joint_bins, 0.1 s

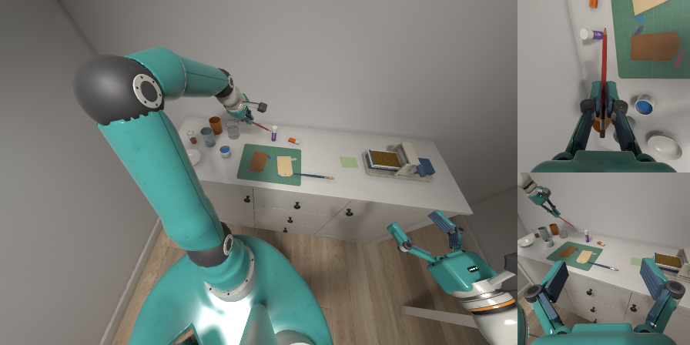R joints 5 12 131 89 57 32, 451 -50 312, 39 91 -14, 92 -39 2, 96. L joints 42 0 110 -1 30 75, 406 523 228, 48 15 -86, -73 -48 -49, 6. Torso joints 528. Camera 102 56 691, 33 44 -84, 80 -60 0

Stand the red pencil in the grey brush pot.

128 128 128 128 128 128 255 130 128 122 111 136 131 0 128
